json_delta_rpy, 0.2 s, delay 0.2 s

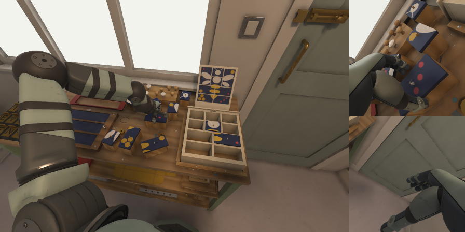R 430 -356 262, 0 0 -100, 100 0 0, 81, tips 13 -10 103, 18 89 104, 3 90 105, -11 90 102. L 521 327 77, -1 1 -100, -96 -29 1, 62, tips 13 -2 105, 20 -77 106, 5 -77 106, -8 -34 55. Base. Head 26 49. Camera 125 35 630, 59 29 -75, 44 -90 0

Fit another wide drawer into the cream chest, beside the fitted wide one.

{"left": {"position": {"x": -0.3, "y": 0.0, "z": 0.2}}}
